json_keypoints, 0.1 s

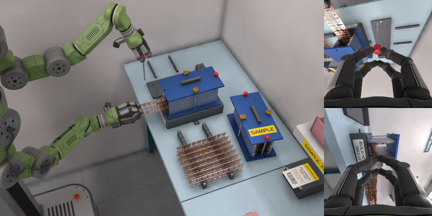R 558 45 95, 100 -1 2, -2 -1 100, 0, tips 19 -4 144, 18 6 145, -18 7 145, -18 -3 145. L 654 211 251, 41 -7 -91, 17 99 0, 12, tips 18 12 146, 18 -16 146, -18 -6 146, -18 4 146. Base. Camera 354 -950 1278, 20 62 -76, 94 -33 -3
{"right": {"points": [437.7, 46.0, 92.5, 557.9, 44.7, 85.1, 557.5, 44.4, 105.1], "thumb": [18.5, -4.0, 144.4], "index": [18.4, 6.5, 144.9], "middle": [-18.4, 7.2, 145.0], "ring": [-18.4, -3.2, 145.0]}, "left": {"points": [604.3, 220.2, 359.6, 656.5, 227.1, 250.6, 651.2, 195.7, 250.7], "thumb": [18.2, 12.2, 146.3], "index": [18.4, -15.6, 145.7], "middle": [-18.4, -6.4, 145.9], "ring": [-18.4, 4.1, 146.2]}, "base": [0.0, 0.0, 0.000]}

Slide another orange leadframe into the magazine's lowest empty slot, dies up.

{"right": {"points": [488.4, 45.6, 92.1, 608.5, 44.4, 83.3, 608.3, 44.1, 103.3], "thumb": [18.5, 20.6, 127.6], "index": [18.4, -32.3, 114.7], "middle": [-18.4, -32.1, 115.1], "ring": [-18.4, 35.3, 114.0]}, "left": {"points": [604.4, 220.2, 359.6, 655.7, 221.3, 250.6, 652.3, 201.6, 250.7], "thumb": [18.1, -0.8, 140.3], "index": [17.4, 3.4, 137.7], "middle": [-18.4, 12.0, 136.5], "ring": [-18.4, -15.2, 135.6]}, "base": [0.1, 0.0, 0.000]}
